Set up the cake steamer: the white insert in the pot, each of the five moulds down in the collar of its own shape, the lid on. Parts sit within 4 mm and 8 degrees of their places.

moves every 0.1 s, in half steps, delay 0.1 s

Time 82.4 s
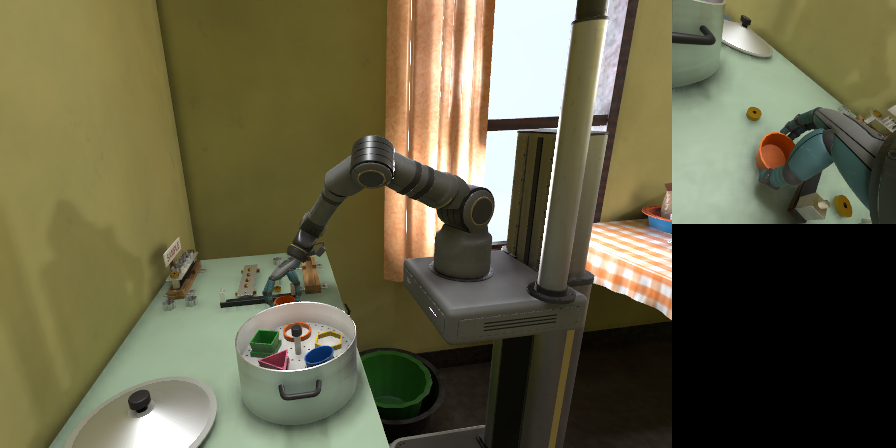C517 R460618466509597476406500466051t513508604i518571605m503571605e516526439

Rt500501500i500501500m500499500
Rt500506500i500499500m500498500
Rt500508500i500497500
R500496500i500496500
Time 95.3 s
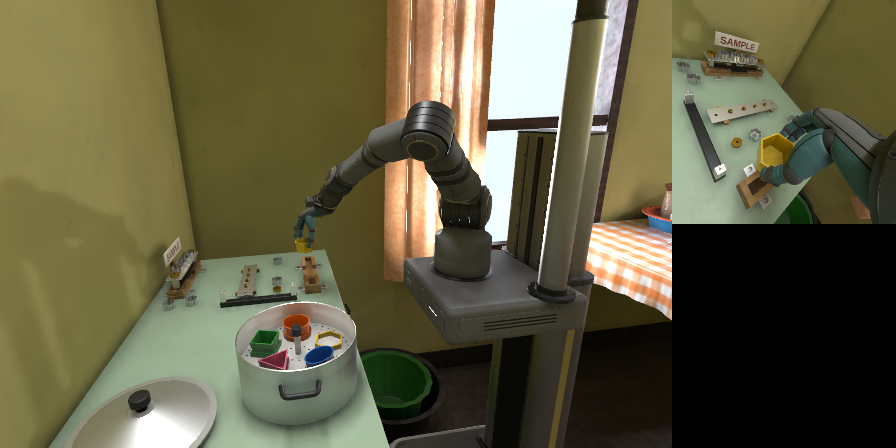C517 R473586488478597486444499583044t513509605i518566605m503566605e544512417

R526488372500508498500e602564399
R528488371500508498500e607576409
R528490371500508500500e608586425
R526490372498506500500e606588441
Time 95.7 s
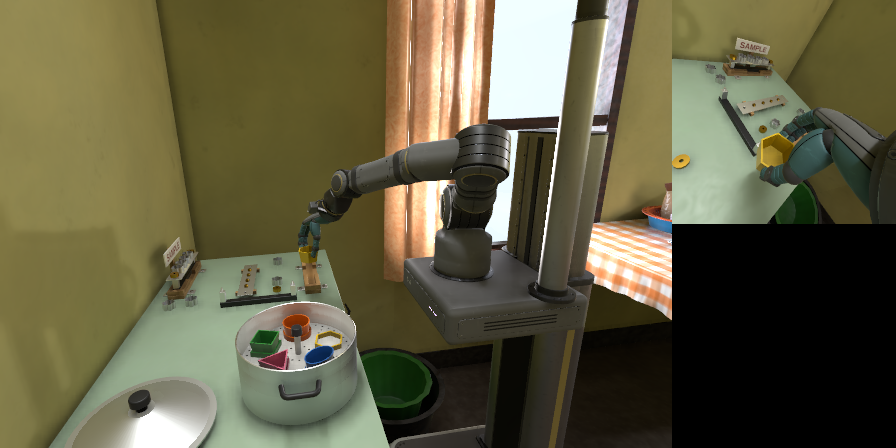C517 R478584465478597487448499585044t513509605i518566605m503566605e563524400

R526492372498508500500e603586458
R526494370e594580474
R526498370500506498500
R526500370500506498500
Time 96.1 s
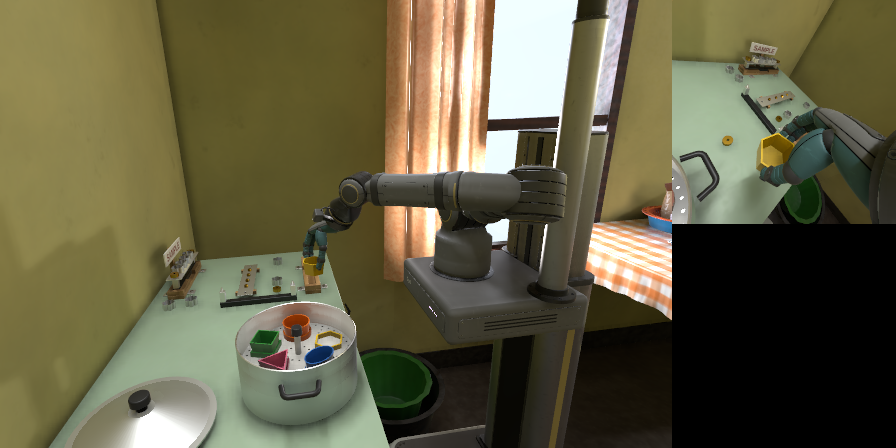C517 R483583442477597488451500587044t513509605i518566605m503566605e580539394

R526504372500506498500
R526510372500506500500
R524520376500506500500e541548505
R525532382500506498500e528548504
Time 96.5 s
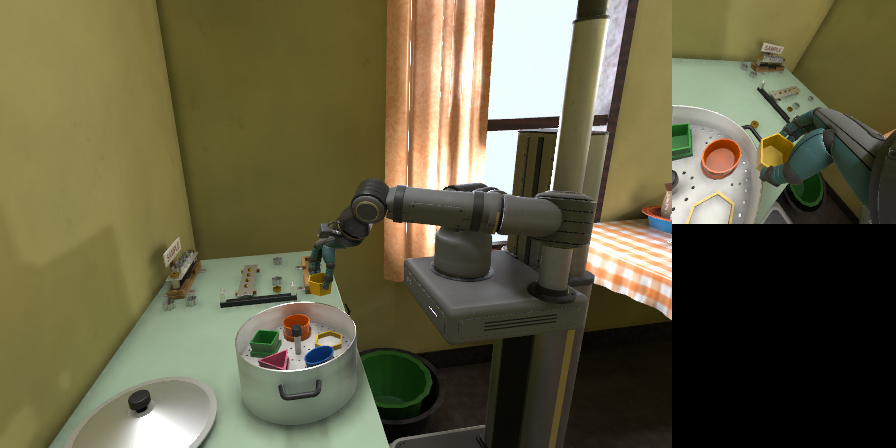C517 R488584419477597489455499589044t513509605i518566605m503566605e591549395

R519548408498504498500
R513558439
R506556469498502500500
R501546488
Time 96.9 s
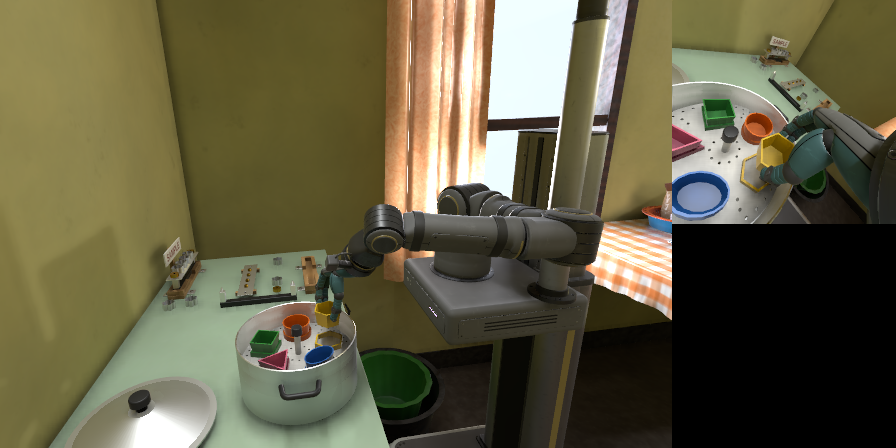C517 R491593406477597489457499590044t513509605i518566605m503566605e593555395

R498528498
hold
R498504502t501507499
hold
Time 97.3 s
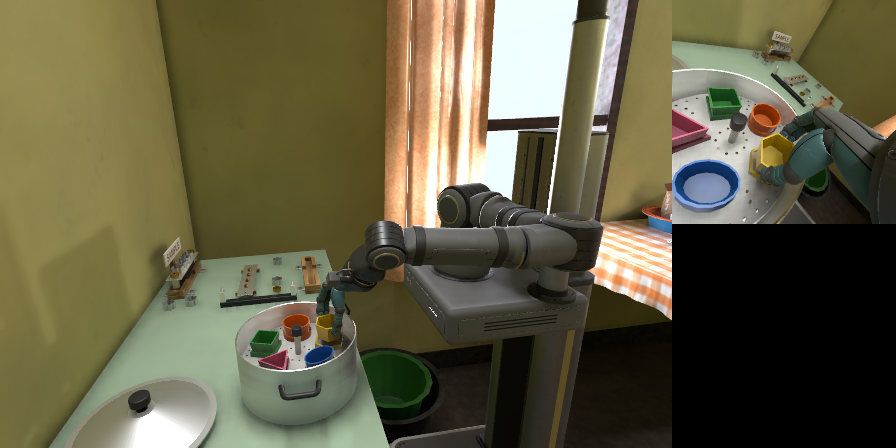C517 R491597405476597489457500590044t513509605i518566605m503566605e594557396

hold
R498500502
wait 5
R496500504
hold
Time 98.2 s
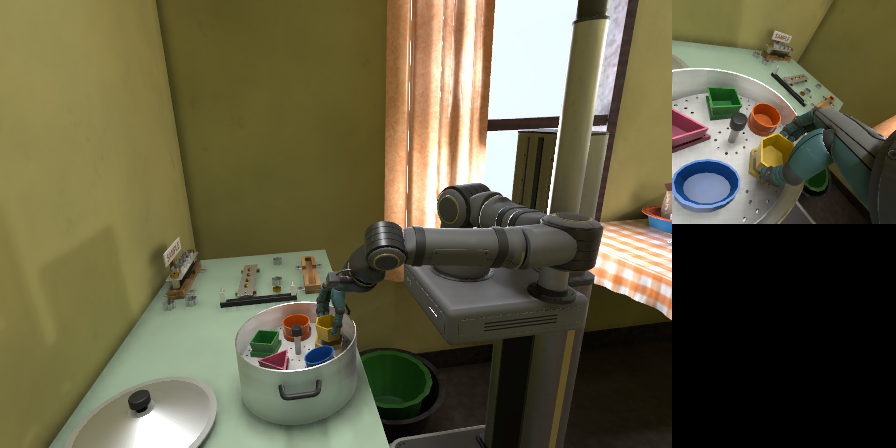C517 R491597405477597489457500590044t514509604i518566605m503566605e593557395

hold
hold
R498504502502500498500
R496510504
R494516504502498498500
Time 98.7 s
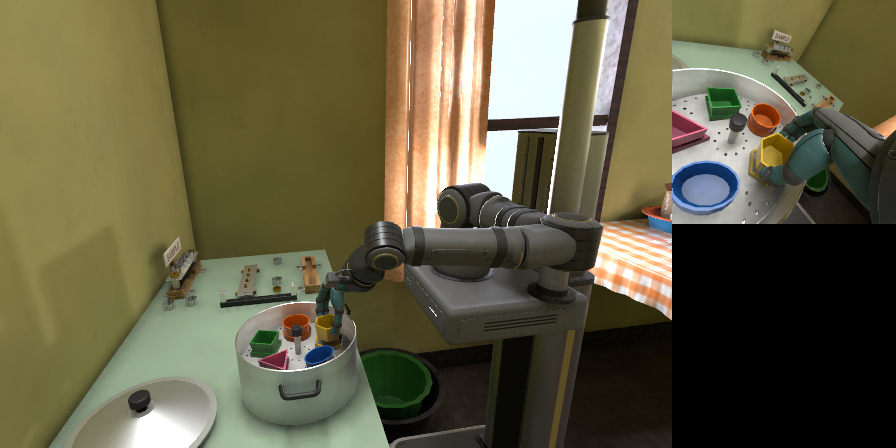C517 R491598405477597490457499590044t514509604i518566605m503566605e593557395

R496518504
R498518502
R500518502
hold
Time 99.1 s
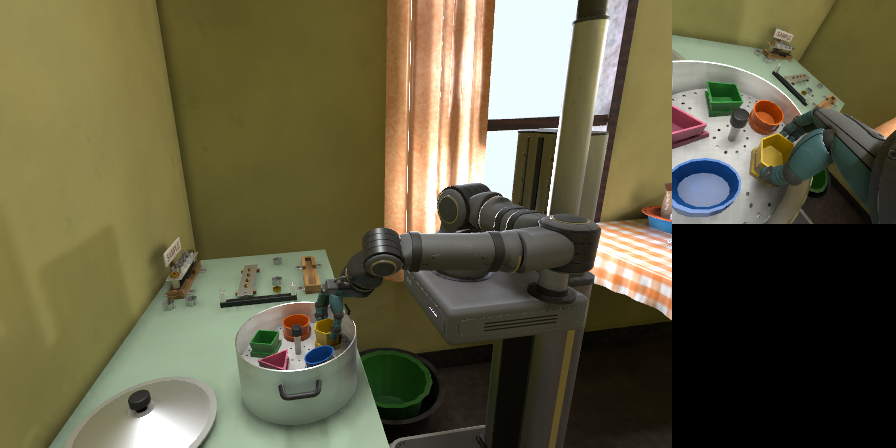C517 R490601406478597490456499590044t514509604i518566605m503566605e593558395

R498506500
hold
R498502502
hold
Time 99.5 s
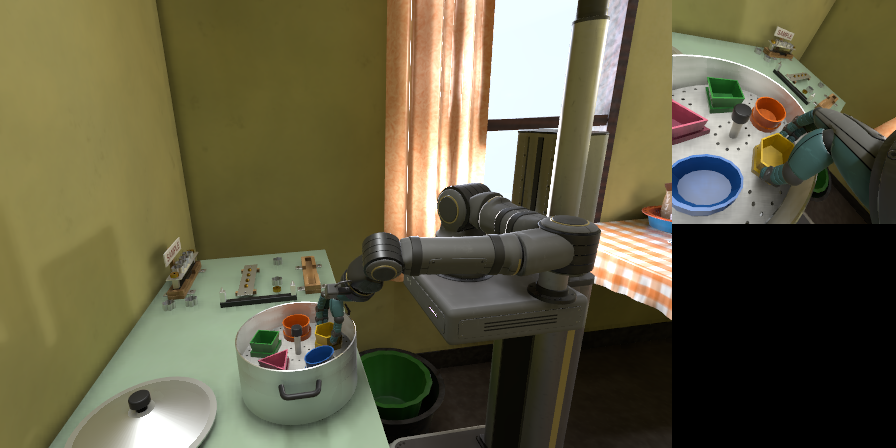C517 R490602406478597490456499590044t514509604i518566605m503566605e593558395

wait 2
Rt499506500i500497500
Rt500502500i500499500m500499500
Rt500499500i500501500m500501500
Rt500499500m500502500
Rt500498500i500502500m500502500
Rt500498500i500503500m500503500
Rt500495500i500507500m500507500
Rt500494500i500508500m500508500
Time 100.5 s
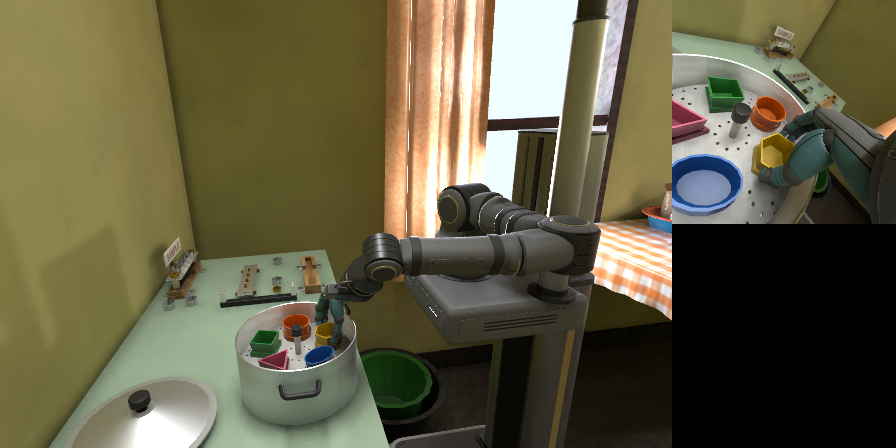C517 R490602406478597490456499590050t513506604i518569606m503569605e593558395

Rt500496500
Rm500503500
R498498500
R498488502
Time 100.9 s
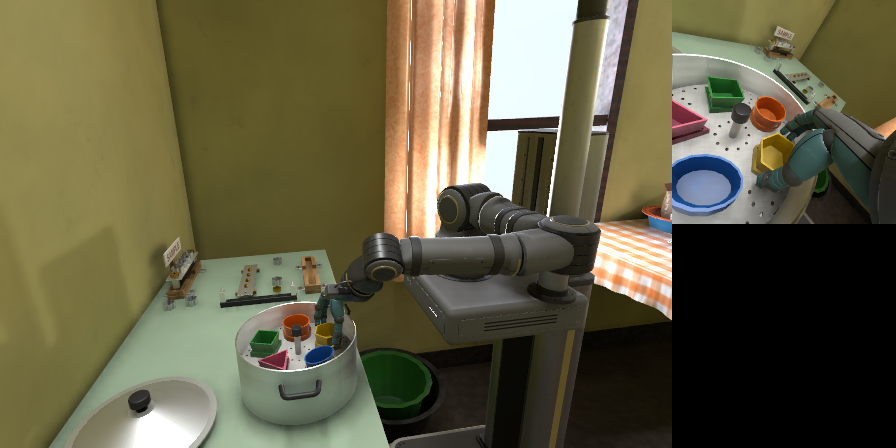C517 R490602406478597490456499590062t513502604i518576606m503576605e593558395

R498472502
R496450502498498502500e500486500
R490434499498496504500e498482498
R469436494496490506500e484480495
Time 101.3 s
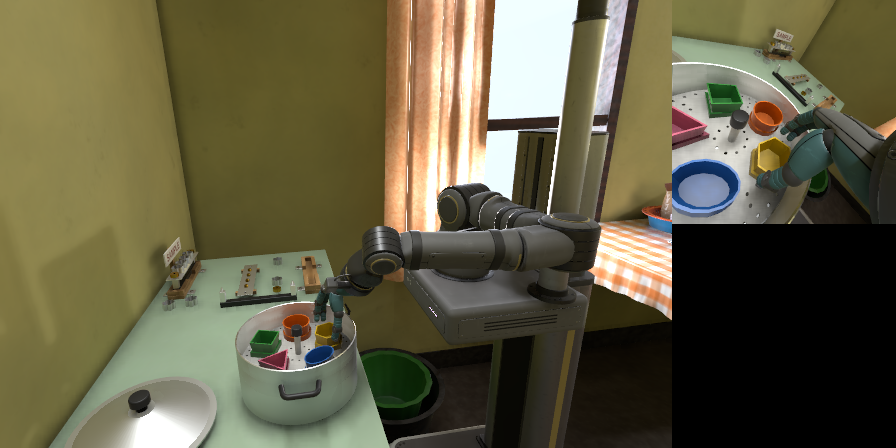C517 R490597406477597489456499590062t513502604i518576606m503576605e593556395

R447446486495484510500
R416466479491478515500
R395478472487474519500
R381496471484470521500
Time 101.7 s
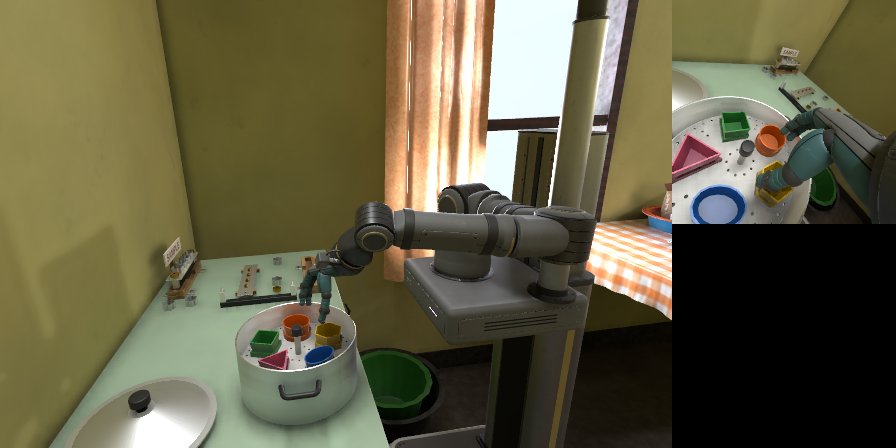C517 R480588403472595483447499585062t513502604i518576606m503576605e585551393

R377506470484468521500e423478492
R377514470482466522500e417478497
R379520470480466522500e410480501
R379524472478464520500e402472510
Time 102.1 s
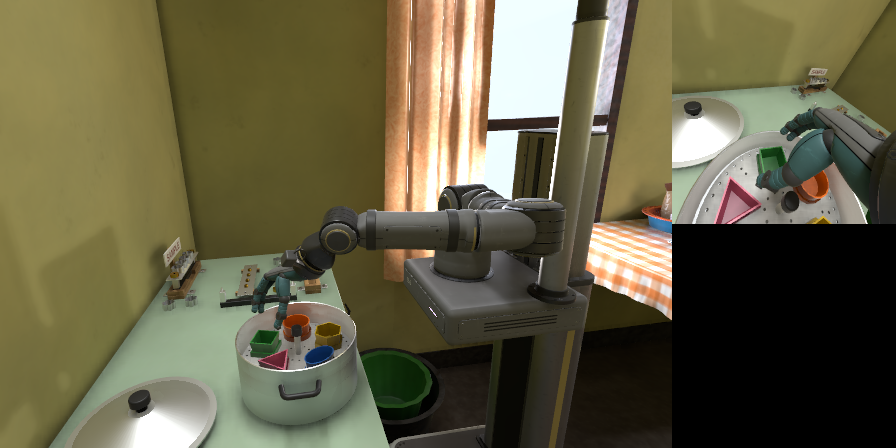C517 R458589396466589468431500573062t513502604i518576606m503576605e570547392

R379526472478466520500e393478517
R379528472477466518500e384492525
R379530470477468518500e384516531
R383534467477470516500e385534539
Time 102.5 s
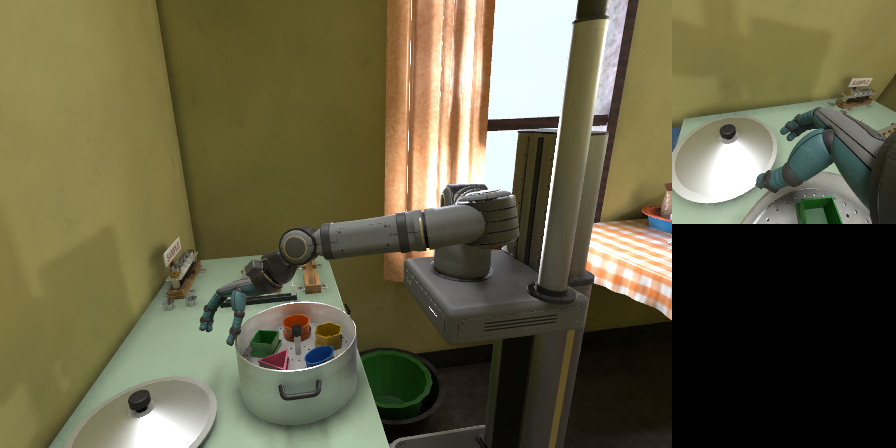C517 R437593390466580450418500557062t513502604i518576606m503576605e551545396

R391536467479474512500e391546547
R417536469483480509500
R446532472488486505500
R474522480
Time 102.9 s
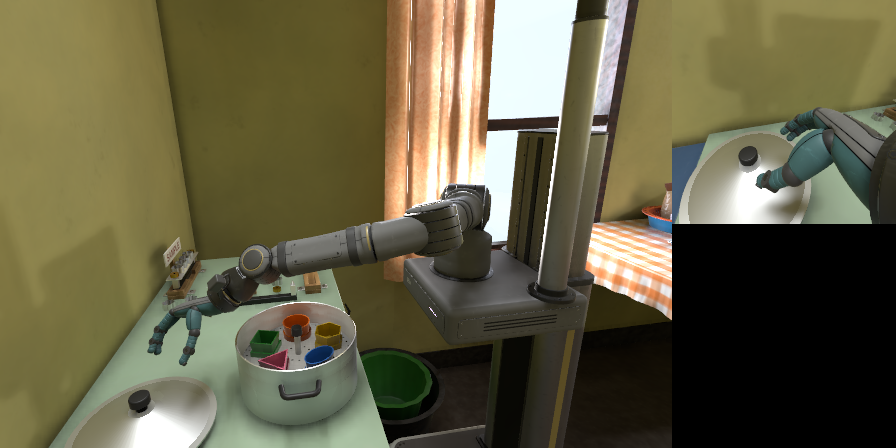C517 R420599383469571437410500544062t513502604i518576606m503576605e535553403

hold
R498504498
hold
R498500502
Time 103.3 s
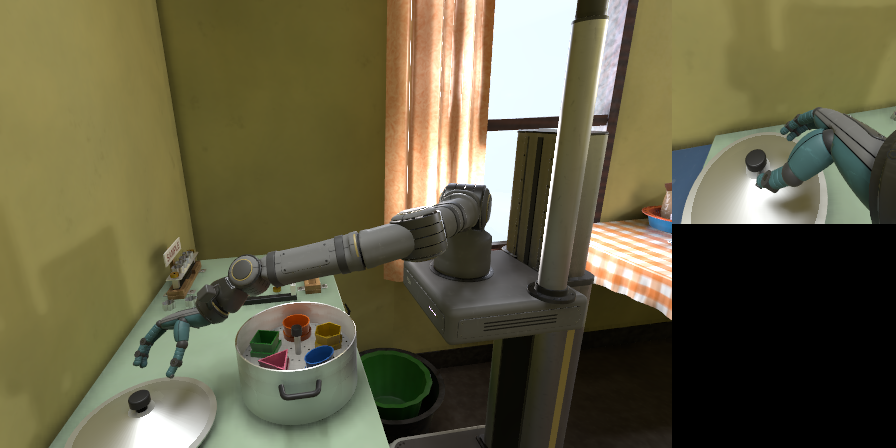C517 R418601381470570435409500542062t513502604i518576606m503576605e533554404

hold
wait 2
R497510490t499506500i500496500m500495500
R492522479
R487532469498500500500i500496500
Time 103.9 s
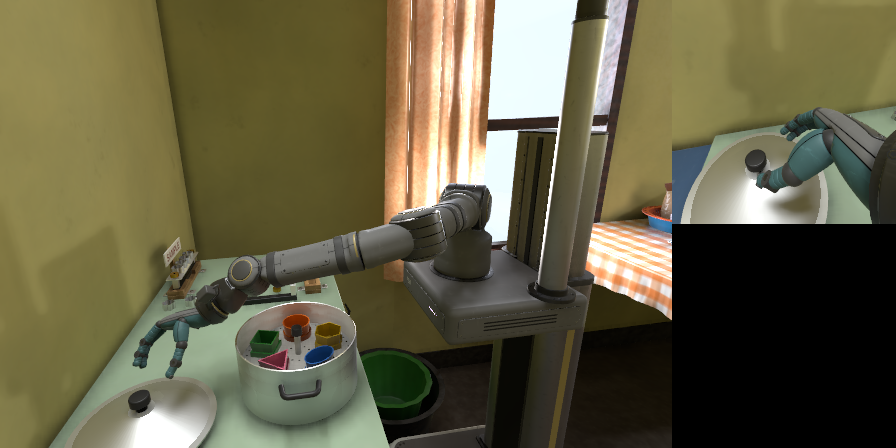C517 R417602380470570435409500542057t513504604i518574606m503574605e532555405

R485536465t500502500i500499500m500499500
R485532469t501506500i500497500m500498500
R488526475t500501500i500500499m500499500
R493516487t500505500i500497500m500497500
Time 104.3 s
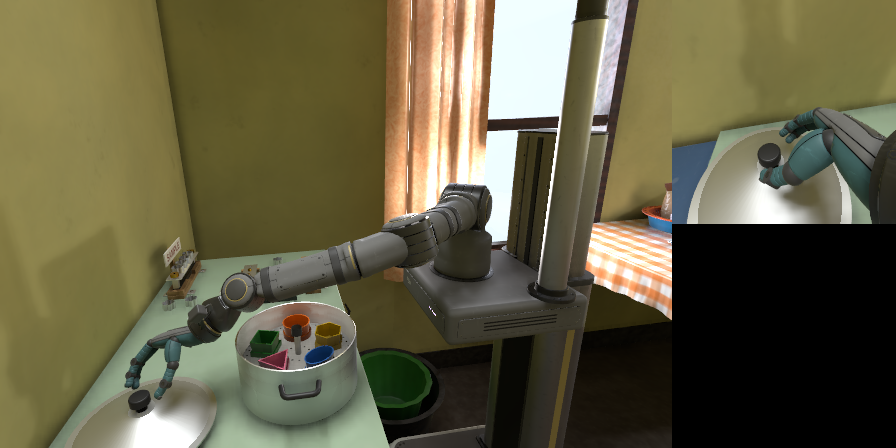C517 R415608374470570435409500542049t513510604i518571606m503571605e528559408

Rt500498500i499500500m500500499
R500502498i500500501m500501500
Ri500501500m500501500
hold
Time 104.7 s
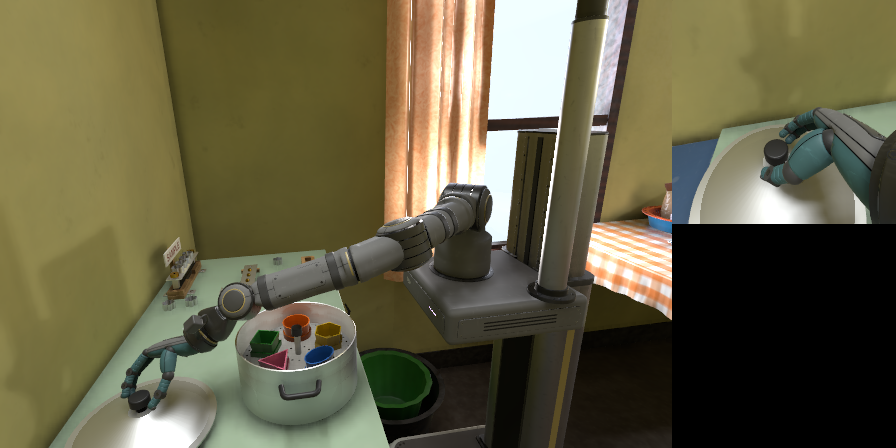C517 R414610373470569435409500542049t513509604i517571606m503571605e527560409

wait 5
R500498502
hold
hold
R500498502t500506500i500495500m500494500
Rt500511500i500489500m500489500
Rt500512500i500488500m500488500
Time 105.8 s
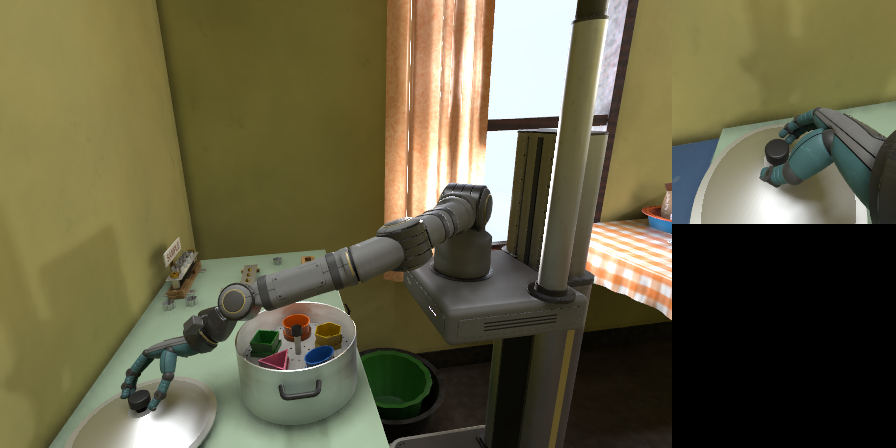C517 R414610373470569435409500542040t513513605i518566605m503565605e528560409

Rt500511500i500489500m500490500
Rt500503499i500497499m500498499
Rt501509498i500494499m500498499
Rt501516495i500490497m500496498
Rt501517495m500495498
R500486502t501518495i499487497m501492498
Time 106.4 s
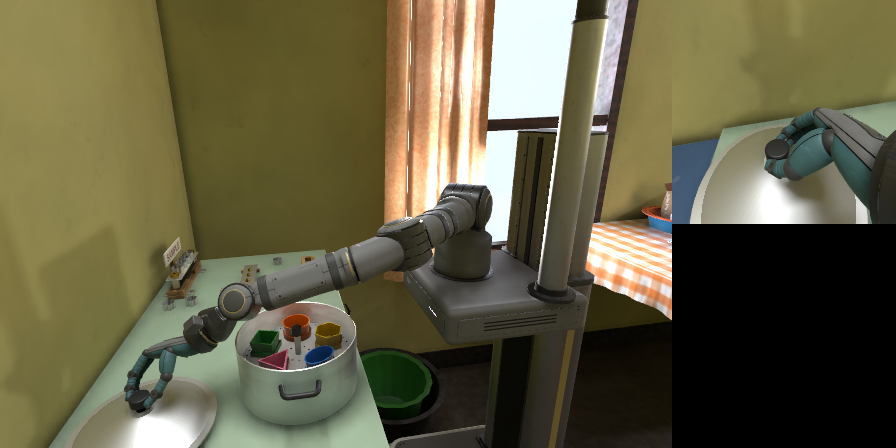C517 R414610373470569435409500542025t513521604i518558605m503559605e528560409

R500468502t501511498i499491498m501494499
R502438502
R504414504t502513497e517458487
R509394507t502516496i500490497e521454482
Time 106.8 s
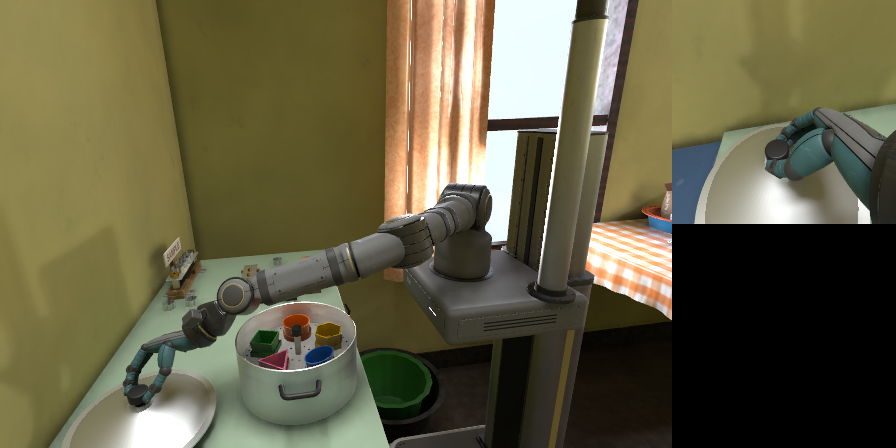C517 R414604372470569435409500542025t512520604i518558605m504558605e529555407

R515388509t503518495i500489497m500494498
R525390514t503519495
R540400519i499489497
R556418526
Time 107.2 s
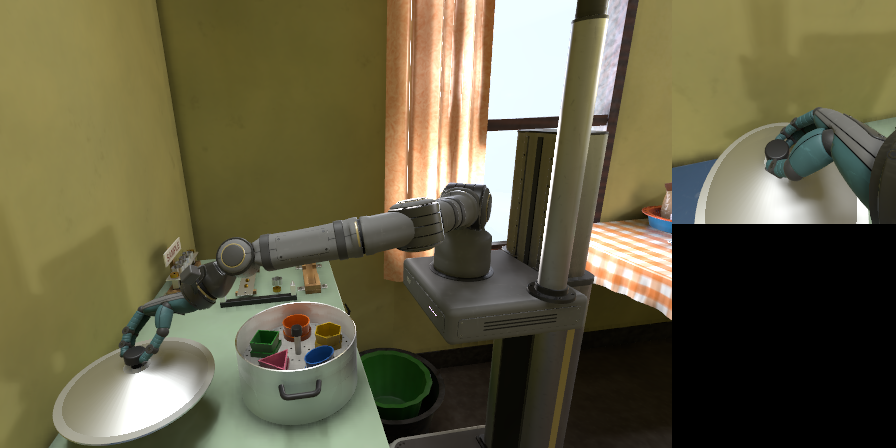C517 R417585374470569435409500542024t512520604i518557605m503557605e535545404

R573444532e574448470
R585468537e584460469
R596484540
R602490544
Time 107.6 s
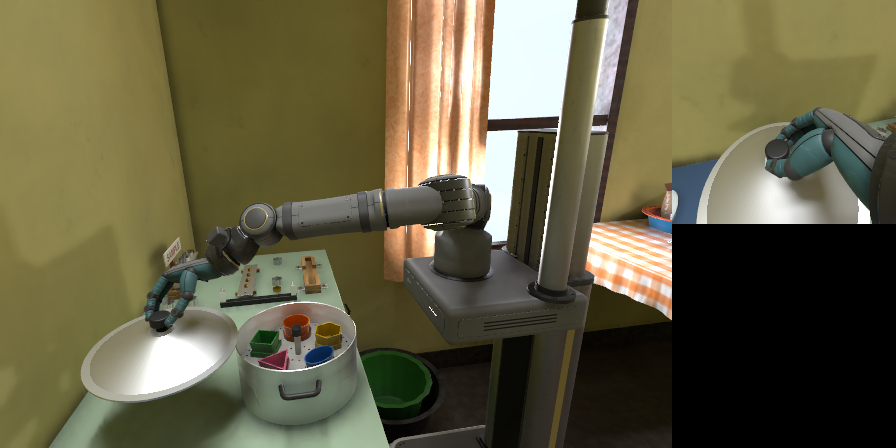C517 R430575379470569434409500542024t512521604i518558605m503557605e549537399

R604492546
R604492546e594472490
R602492546e592478497
R602492544e592482501
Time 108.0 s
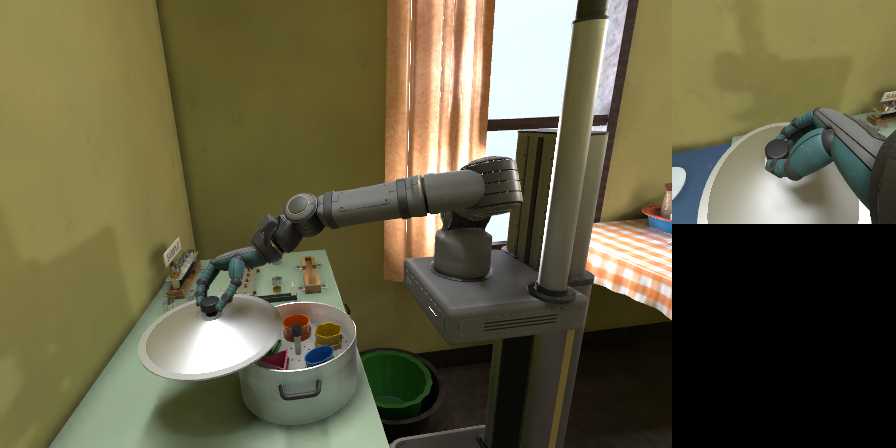C517 R449574387470569434409500542024t512521604i518558605m503557605e566531397

R602492546e593482509
R602496544e593486513
R600502544e592492517
R583510535
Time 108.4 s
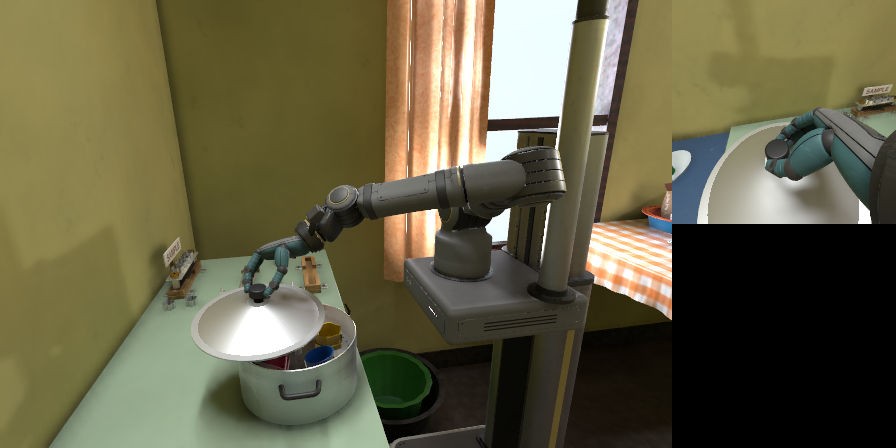C517 R467573395470569434409500542024t512521604i518558605m503557605e582528399

R556520526
R529522516
R511516507
R502508504t504518495
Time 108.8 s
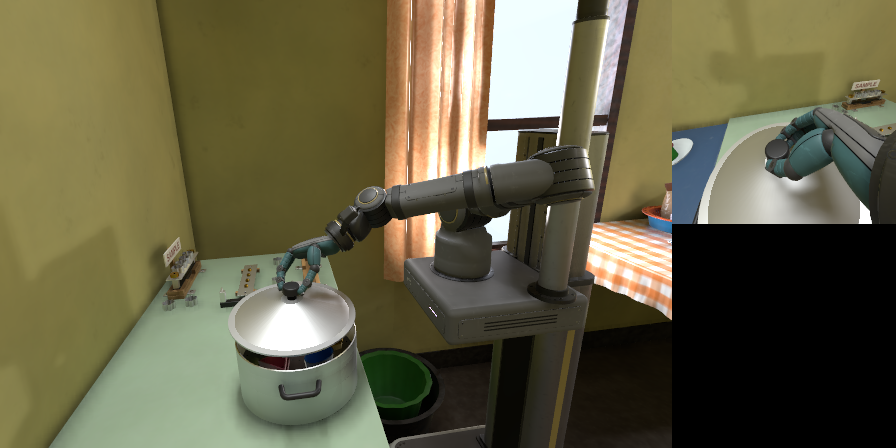C517 R477576399470569434409500542024t512521604i518558605m503557605e589530400

hold
hold
hold
hold
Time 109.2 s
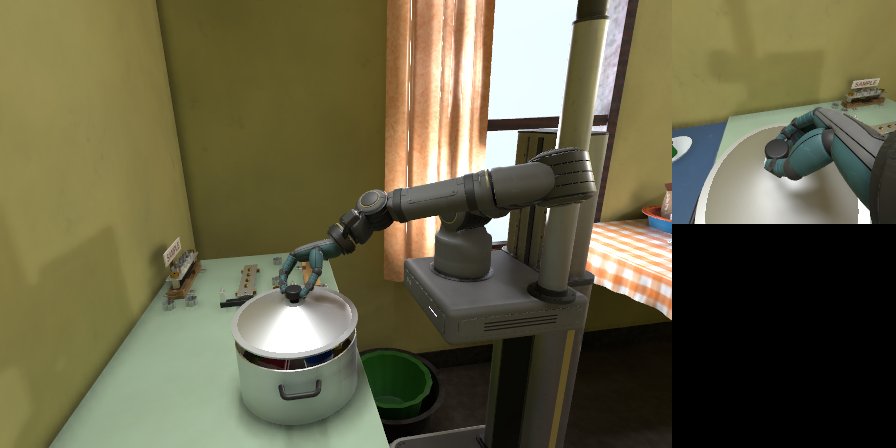C517 R477577399470569435409500542024t513520604i518558605m503557605e589530400

hold
hold
hold
hold
R498512504496500498500
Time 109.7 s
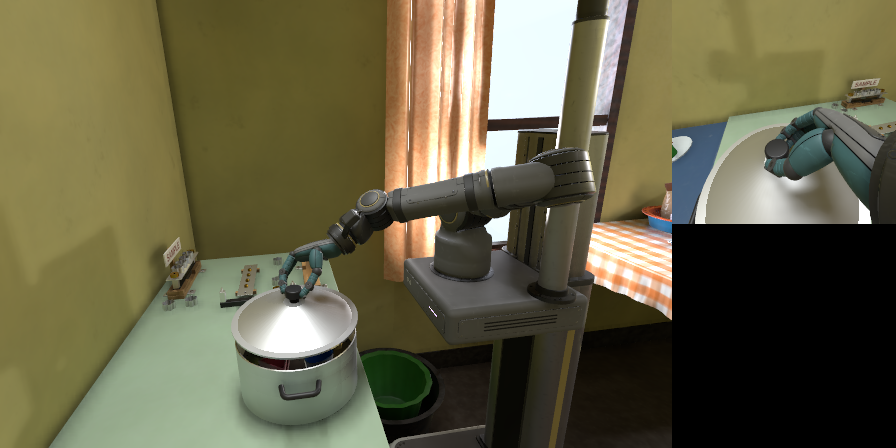C517 R477577399470569435409500542024t513520604i518558605m503557605e589530399

R498522504492500497500
R496530504492498497500
R498528504492498499500
R498524504
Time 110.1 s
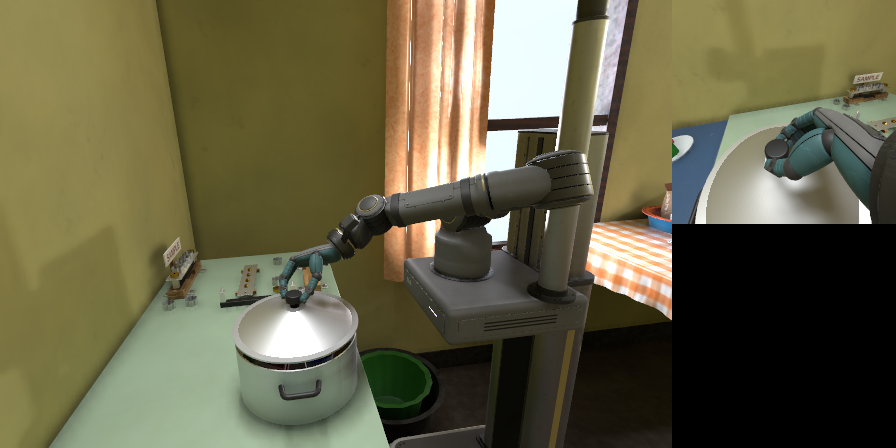C517 R477581399471567432409503542024t513520604i518558605m503557605e587532398

R500518502
R498512502
hold
hold
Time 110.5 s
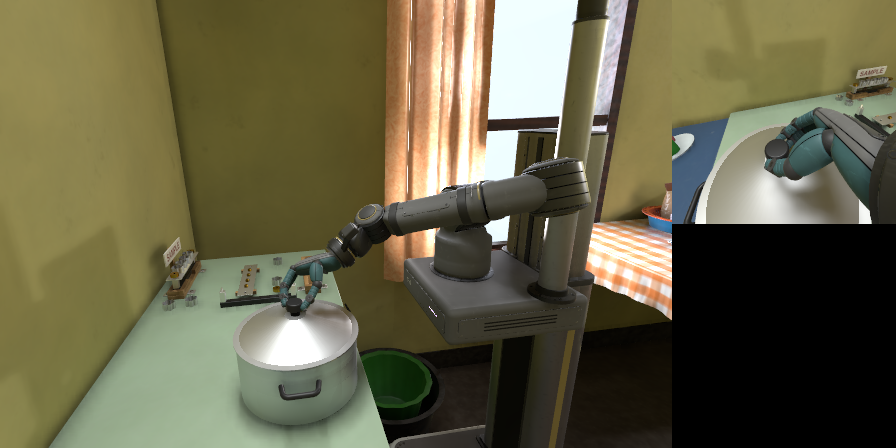C517 R477584399471566431409504541024t514520604i518558605m503557605e586534397

R500500502
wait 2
R498502502t501509498i499494499m500498499
Rt500499500i500499500m500499500
Ri500501500m500501500
Rt500499500i500501500m500502500
Rt500499500i500502500m500503500
Rt500498500i500503500m500504500
Rt499492500i500509500m500511500
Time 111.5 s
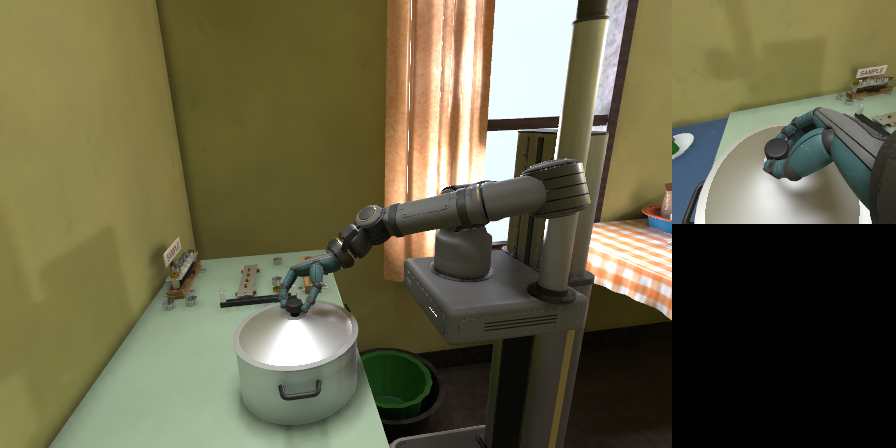C517 R477584399471566431409504541029t514518605i518561606m503559605e586534397

Rt499492500m500513500
Rm500512500
Rm500503500
Rm500498500
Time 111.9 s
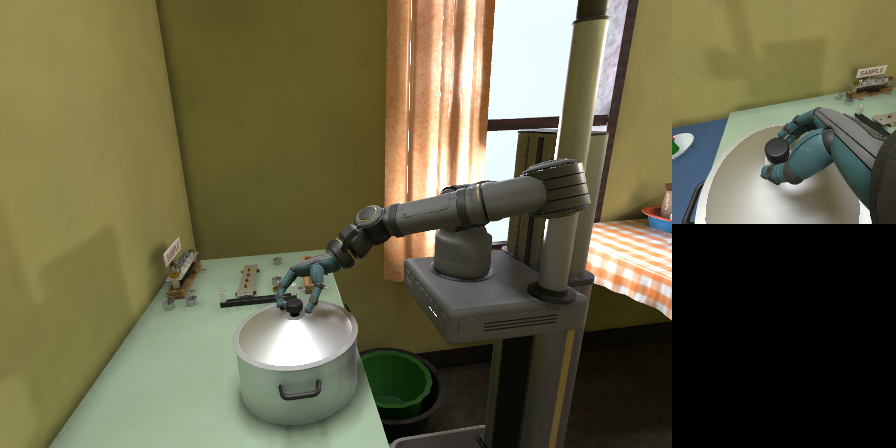C517 R477584399471566431409504541047t513511605i518569606m503572605e586534397

hold
R500490506
R501476512
R498456526
R487440543
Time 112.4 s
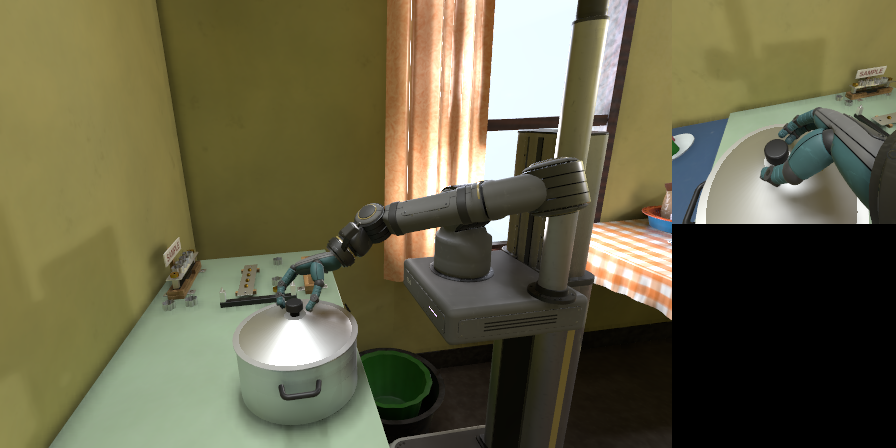C517 R477582400471566431409504541047t513510605i518569606m503569605e586532398

R471432561
R456430572
R448434576
R448436576
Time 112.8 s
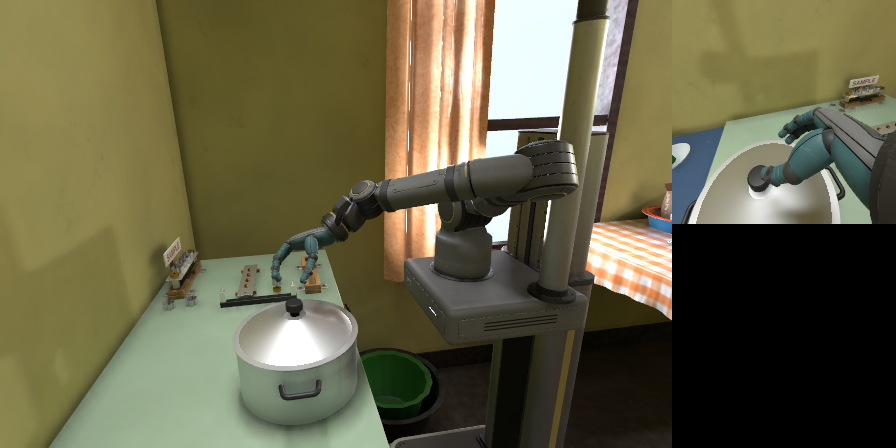C517 R472570410471566431409504541047t513510605i518569606m503569605e577524400

R455446566
R466458551
R476474532
R487486517
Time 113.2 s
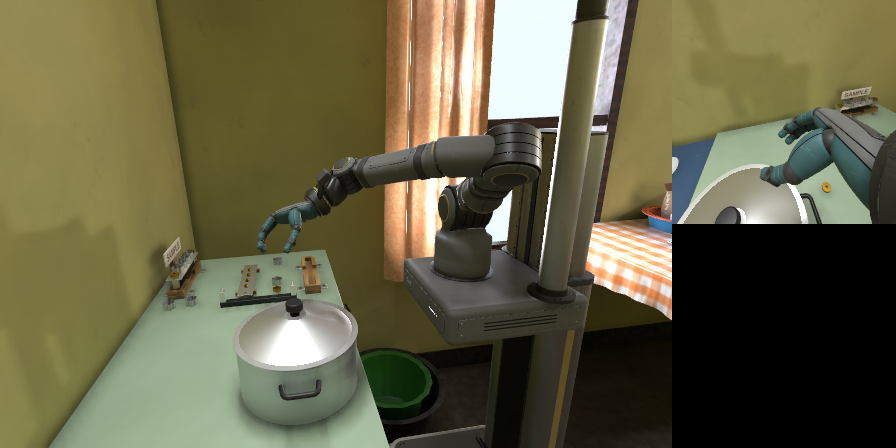C517 R464561421472566431409504541047t513510605i518569606m503569605e567519403

hold
hold
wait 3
R500500500
hold
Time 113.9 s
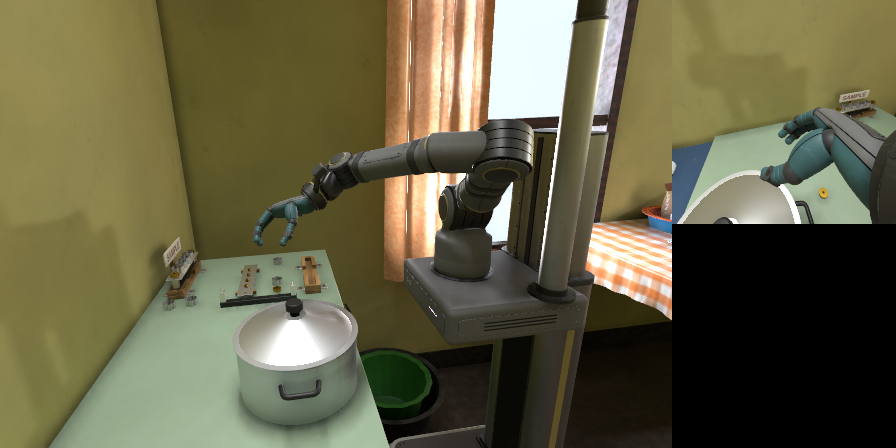C517 R463560422471566431409504541047t513510605i518569606m503569605e566519403

hold
hold
hold
hold
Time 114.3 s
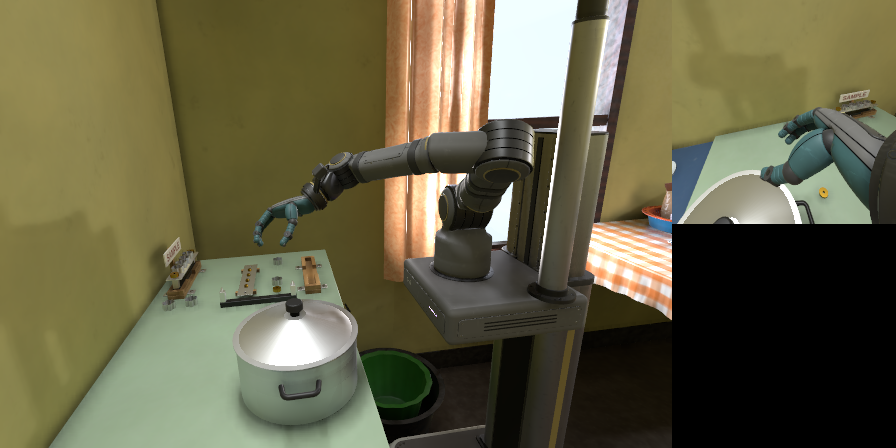C517 R464560422471566431409504541047t513510605i518569606m503569605e567519403

hold
hold
hold
hold
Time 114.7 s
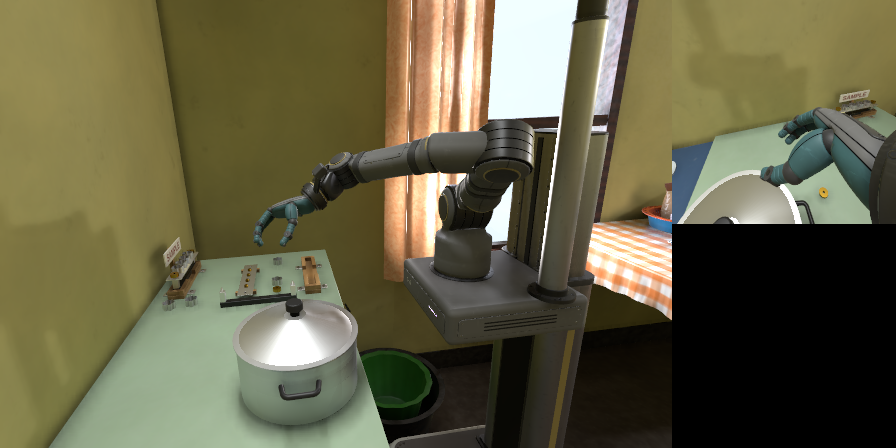C517 R464560422471566431409504541047t513510605i518569606m503569605e567519403

hold
hold
hold
hold
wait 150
done
